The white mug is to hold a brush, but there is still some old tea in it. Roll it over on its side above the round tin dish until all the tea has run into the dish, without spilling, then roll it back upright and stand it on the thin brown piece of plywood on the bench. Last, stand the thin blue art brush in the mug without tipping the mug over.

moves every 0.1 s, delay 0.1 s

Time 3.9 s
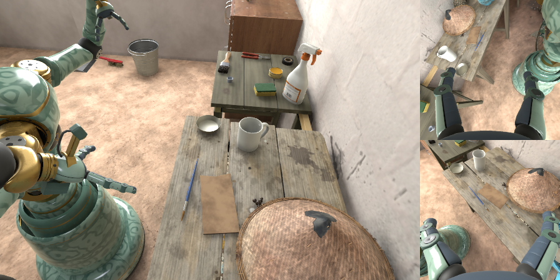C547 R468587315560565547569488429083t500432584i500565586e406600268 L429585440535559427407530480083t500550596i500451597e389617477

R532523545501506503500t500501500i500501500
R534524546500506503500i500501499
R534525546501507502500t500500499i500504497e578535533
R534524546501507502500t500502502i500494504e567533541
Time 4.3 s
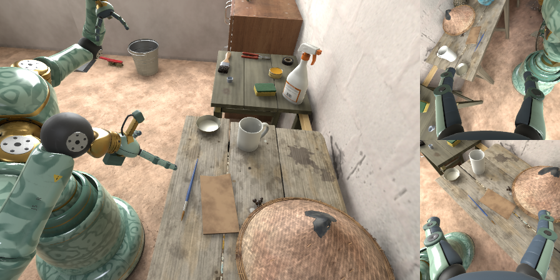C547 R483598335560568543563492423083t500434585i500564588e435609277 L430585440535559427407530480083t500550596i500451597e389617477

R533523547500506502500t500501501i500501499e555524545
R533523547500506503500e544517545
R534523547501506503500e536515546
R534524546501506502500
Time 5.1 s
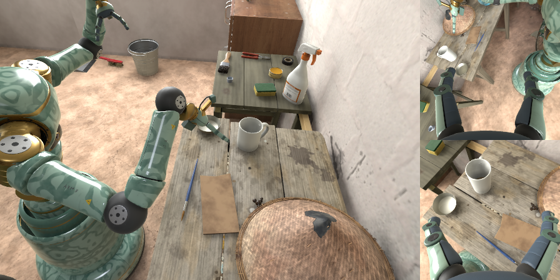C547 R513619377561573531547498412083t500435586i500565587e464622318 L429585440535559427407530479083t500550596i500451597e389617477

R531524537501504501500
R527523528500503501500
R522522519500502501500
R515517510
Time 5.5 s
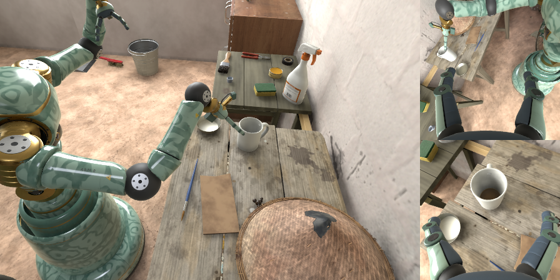C547 R526630392561574528542500409083t500435586i500565587e466623334 L429585440535559427407530479083t500550596i500451597e389617477

R509511503
R504504500
hold
R499499499
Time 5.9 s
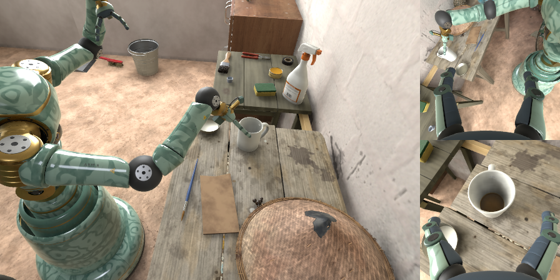C547 R530634394561574528542500409083t500435586i500565587e465624336 L429585440535559427407530480083t500550596i500451597e389617477

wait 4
R498498498
hold
hold
hold
R503504500t500505504i500495504
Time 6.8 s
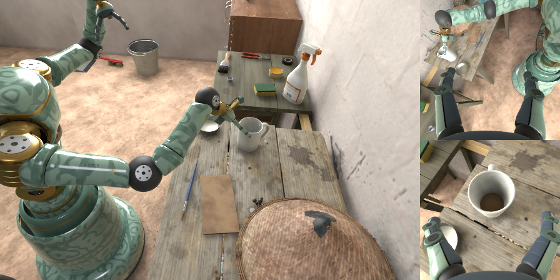C547 R530634394561574528542500409083t500435586i500565587e465624336 L429585440535559427407530480083t500550596i500451597e389617477

R508509502
R513515504
R516518505t500505503i500495503
R514517505t500505504i500494504
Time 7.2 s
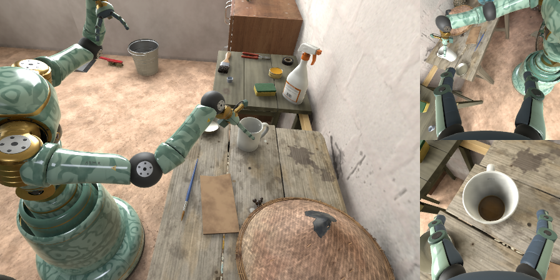C547 R536641396561574528542500409083t500440590i500560590e465624341 L429585440535559427407530480083t500550596i500451597e389617477

R510512504t500505503i500494503
R506508502t500505502i500491504
R503504500t500519506i500470507
R501501499t500506503i500491504
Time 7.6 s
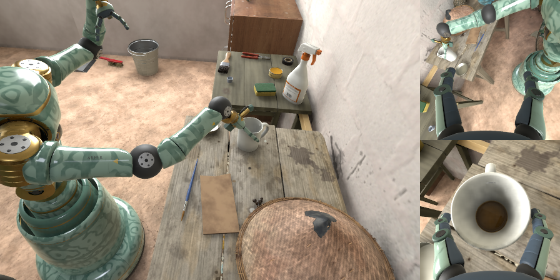C547 R539645398561574528542500409083t500449595i500548596e465624346 L429585440535559427407530480083t500550596i500451597e389617477

R499500499t500497499i500506498
Rt500490496i500514495
Rt500494498i500498499
Rt500499500i500493501
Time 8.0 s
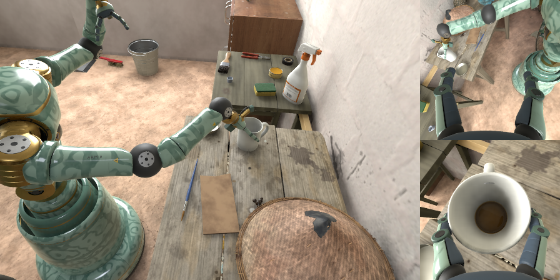C547 R540645398561574528542500409083t500446594i500551595e465624346 L429585440535559427407530479083t500550596i500451597e389617477

Ri500496502
Ri500493501
hold
R499499499i500495500
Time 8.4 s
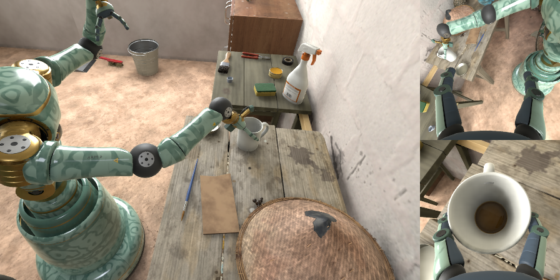C547 R539645398561574528542500409083t500447595i500542597e465624346 L429585440535559427407530480083t500550596i500451597e389617477

Rt500504502i500499500
Rt500523506i500471500
Rt500543503i500446485
Rt500553494i500436465
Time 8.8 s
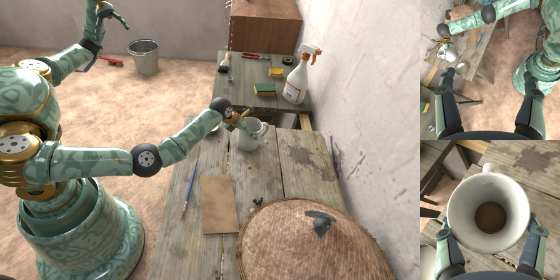C547 R540645398561574528542500409072t500457598i500540597e465624346 L429585440535559427407530480083t500550596i500451597e389617477

Rt500547493i500437463
Rt500547490i500437461
Rt500546490i500437460
hold
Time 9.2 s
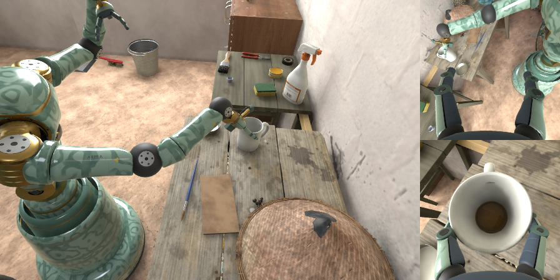C547 R540645398561574528542500409071t500460598i500542597e464624346 L429585440535559427407530480083t500550596i500451597e389617477

hold
R499497498t500542491i500434459
R498494498
R496487499498498500500
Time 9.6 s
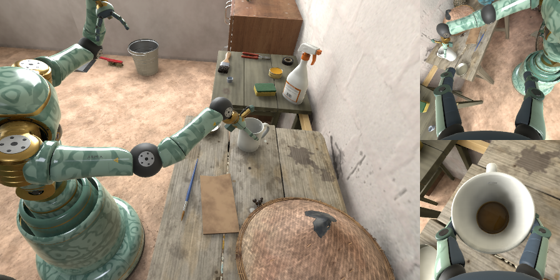C547 R540644397561575528542500409071t500462598i500544596e465623346 L430585440535559427407530480083t500550596i500451597e389617477

R494481500496495500500
R490478501494492500500
R487476501491490500500
R483480502489488500500
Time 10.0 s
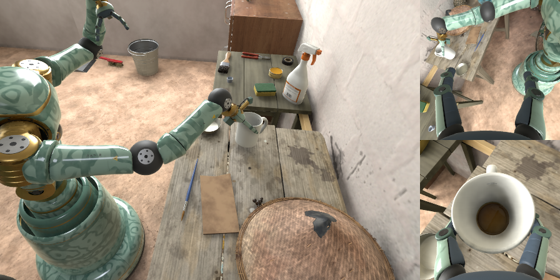C547 R536636398558577527551491415071t500462598i500544596e465619345 L429585440535559427407530480083t500550596i500451597e389617477

R480486503489487500500
R478492504488487499500i500433458
R477495504488487498500
R478496504489487498500e501498496
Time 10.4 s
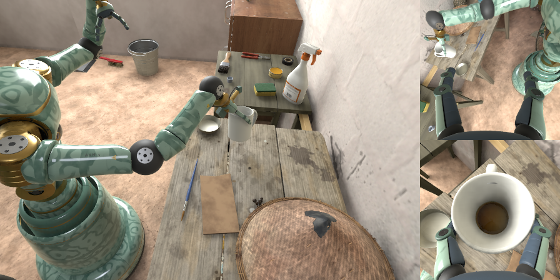C547 R527633400554581524567476429071t500462598i500543596e466619343 L429585440535559427407530480083t500550596i500451597e389617477

R479497505489487498500e501496498
R482498505489488497500
R484500505489488497500
R485501506488487496500
